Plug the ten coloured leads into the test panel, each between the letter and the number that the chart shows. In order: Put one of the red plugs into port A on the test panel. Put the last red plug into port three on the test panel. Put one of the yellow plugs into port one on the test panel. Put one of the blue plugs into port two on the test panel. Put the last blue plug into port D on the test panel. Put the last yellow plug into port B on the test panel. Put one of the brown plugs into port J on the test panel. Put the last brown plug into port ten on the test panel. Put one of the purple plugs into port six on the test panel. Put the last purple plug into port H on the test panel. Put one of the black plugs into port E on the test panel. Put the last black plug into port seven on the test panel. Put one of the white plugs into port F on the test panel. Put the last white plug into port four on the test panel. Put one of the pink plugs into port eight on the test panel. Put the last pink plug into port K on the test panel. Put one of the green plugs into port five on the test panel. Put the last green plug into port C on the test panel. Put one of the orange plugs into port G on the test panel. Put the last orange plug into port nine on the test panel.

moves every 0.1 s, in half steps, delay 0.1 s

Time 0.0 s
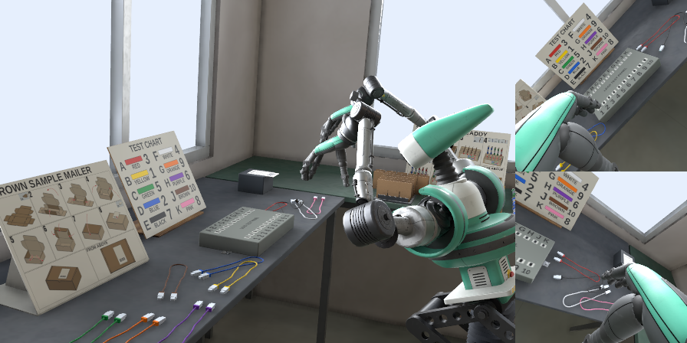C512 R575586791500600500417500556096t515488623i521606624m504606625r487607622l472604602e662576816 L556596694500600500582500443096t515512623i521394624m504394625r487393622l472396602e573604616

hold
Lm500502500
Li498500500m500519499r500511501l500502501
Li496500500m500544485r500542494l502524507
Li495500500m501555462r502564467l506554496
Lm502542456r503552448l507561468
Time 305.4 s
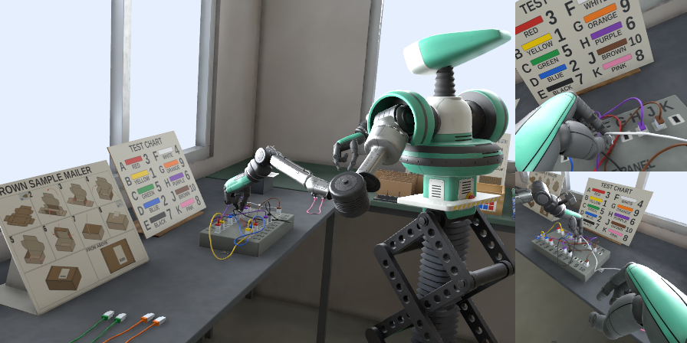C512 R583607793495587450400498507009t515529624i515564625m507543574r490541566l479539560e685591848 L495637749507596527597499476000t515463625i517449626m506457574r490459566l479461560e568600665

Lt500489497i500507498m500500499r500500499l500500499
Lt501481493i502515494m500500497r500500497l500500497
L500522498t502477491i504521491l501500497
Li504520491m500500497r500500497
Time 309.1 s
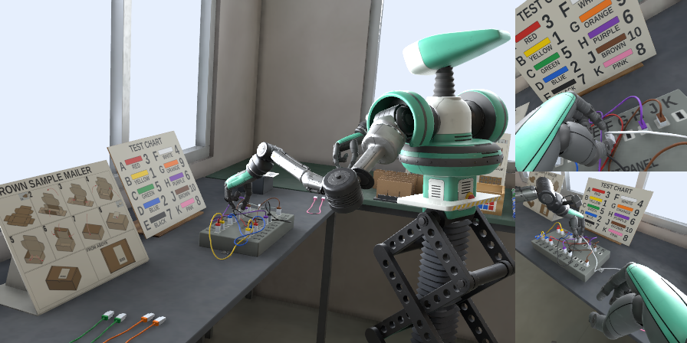C512 R583607793495587450400499507009t515529624i515564625m507543574r490541566l479539560e685591848 L495636750505599515597499476005t515468624i516438625m507457574r490460566l479461560e564598666

Li501505500
Lt500496500i501505500
L500502500t499496500i500505500
L500506498t499496500i500505500
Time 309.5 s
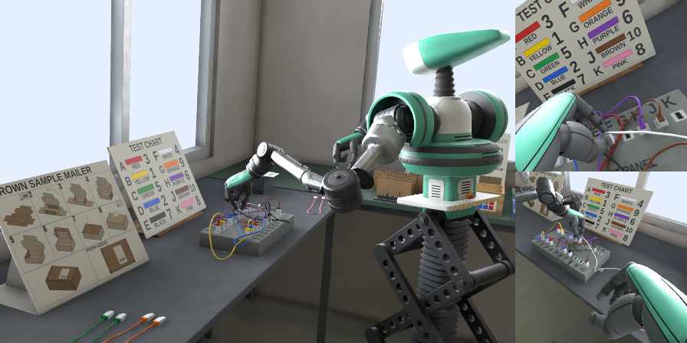C512 R583607793495587450400499507009t515529624i515564625m507543574r490541566l479539560e685591848 L495636750505599515597499476000t515464624i516444626m507457574r490460566l479461560e564598666

L500512498t500496500i501505499
L500516496t500495500i501506499
L500520496498500500500i500501500
L500524496t500491497i501508498m500500499r500500499l500500499
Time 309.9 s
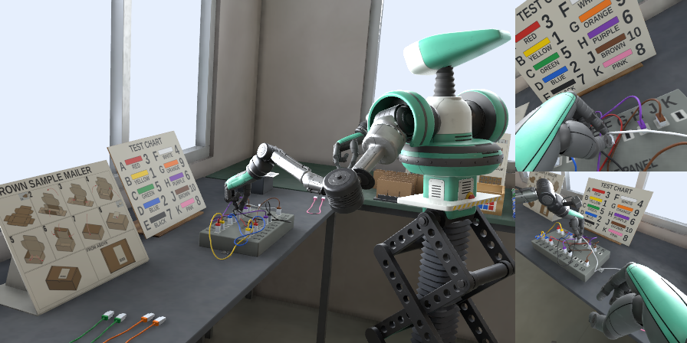C512 R583607793495587450400499507009t515529624i515564625m507543574r490541566l479539560e685591848 L495637750504599515597500476000t516462625i517448626m507457574r490460566l479461560e565598666

Lt501484494i502515495m500500497r500500497l500500497
L502522498t502478491i504520491l501500497
Lm500500497r500500497
Lt501479492i504520491m500500497r500500497l501499498
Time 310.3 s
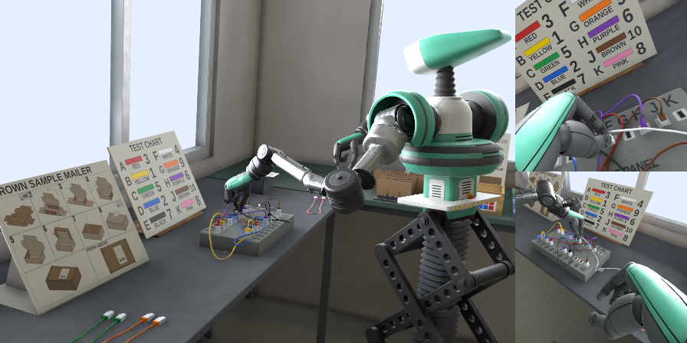C512 R583607793495586450400498507009t515529624i515564625m507543574r490541566l479539560e685591848 L494638749503599515597501476000t516460625i517450625m507457572r490460564l479461557e565598666

L504518499i504520491m500500497l500500498
L504510500t501485495i503515494m500500499r500500499l500500499
L502500502t499499498i500501498m500500503r500500502l500500502
L502498502t499510500i499489500m500500505r500499504l500501504
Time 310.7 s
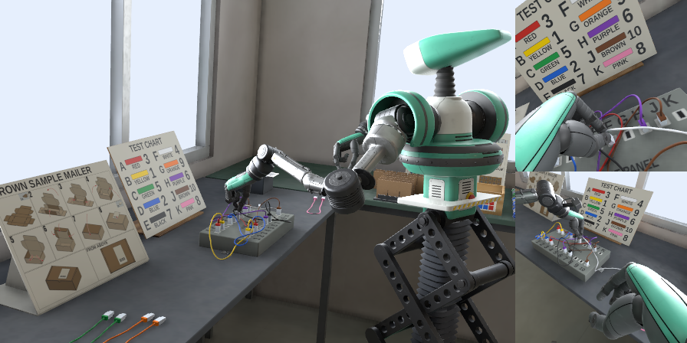C512 R583607793495586450400499507009t515529624i515564625m507543574r490541566l479539560e685591848 L494638749503599515597500476000t516458624i517449626m507457569r490460561l479460555e565598666

Lt499512500i498486500
L502498500t499513501i498487500r500500502l500500502
Lt500506500i499494500r500500502l500500501
L500482500t500501500i500499500e494490497
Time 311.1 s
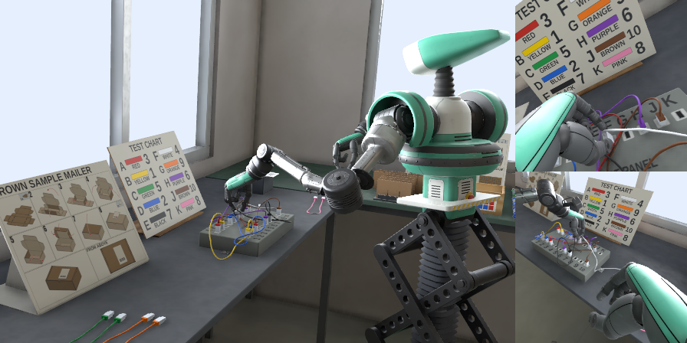C512 R583607793495587450400499507009t515529624i515564625m507543574r490541566l479539560e685591848 L495638750504599514597499476008t515469624i515436625m507457574r490460565l479461559e564598667

L500464498i500501500e492486497
L503456488504490497500i500501500e503496494
L509462473511476493500i500501500e521512493
L518480456517460490500
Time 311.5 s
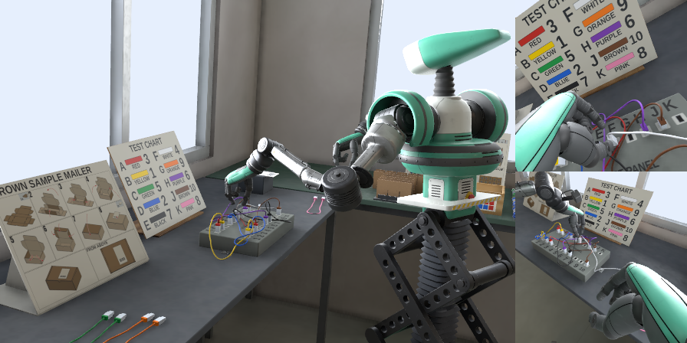C512 R583607793495587450400499507009t515529624i515564625m507543574r490541566l479539560e685590848 L495632749505599516598499478010t515470624i515435625m507457574r490460566l479461559e564596666

L521496444522448489500
L524508438524442487500
L521512442522442487500
L517528462518456488500
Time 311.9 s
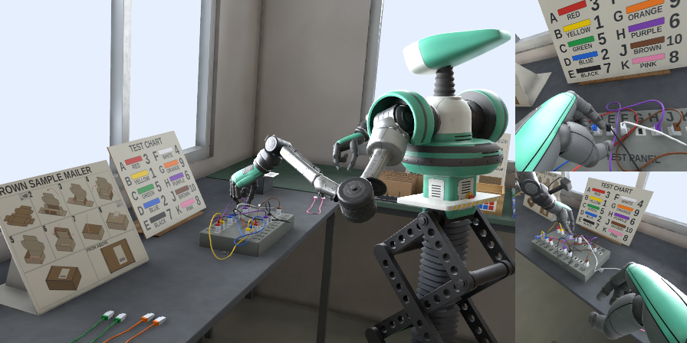C512 R583607793495586450400499507009t515529624i515564625m507543574r490541566l479539560e685590848 L498629741504596529600494506009t515470624i515436625m507457574r490460566l479461559e576604664

L512544487511470491500
L507554507507484495500e517514506
L502552518
L500544518
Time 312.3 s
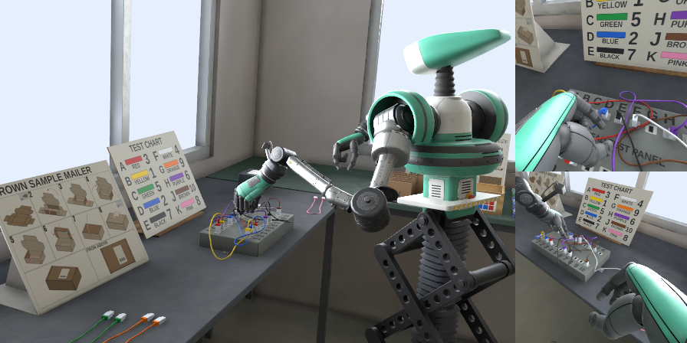C512 R583607793495587450400499507009t515529624i515564625m507543574r490541566l479539560e685591848 L502637735501591541593485533009t515470624i515436625m507457574r490460566l479461559e584610666

L500530516
L504518517
L509508521
L513506524
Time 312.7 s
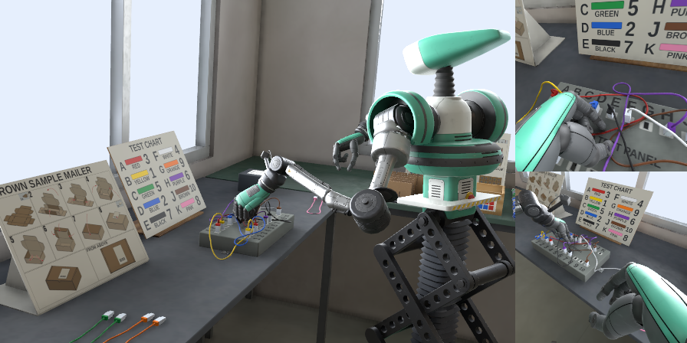C512 R583607793495587450400499507009t515529624i515564625m507543574r490541566l479539560e685591848 L502644739500591541593485533009t515470624i515437625m507457574r490460566l479461559e584611667

L513506526
L515506526
L519506525
L520502521
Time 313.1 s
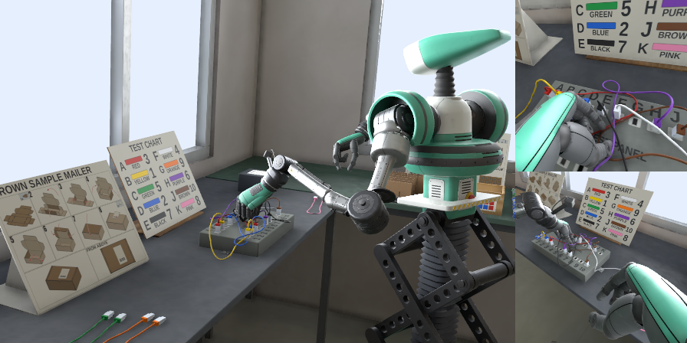C512 R583607793495587450400499507009t515529624i515564625m507543574r490541566l479539560e685591848 L504644743500591541593485533009t515470624i515437625m507457574r490460566l479461559e583612669

L520498517i499499501
L513482506
L507462493
L498444480498504502500i500501499e488482486
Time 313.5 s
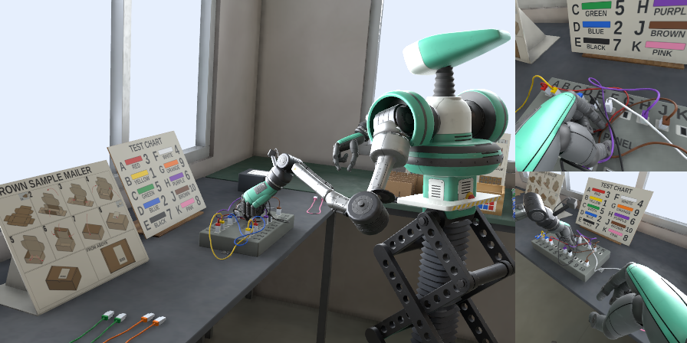C512 R583607793495586450400499507009t515529624i515564625m507543574r490541566l479539560e685591848 L507643746501591541593485533010t515470624i515435626m507457574r490460566l479461559e583613670

L493436475494512503500
L479448491487528506500
L466470512481546510500
L458486527476556513500
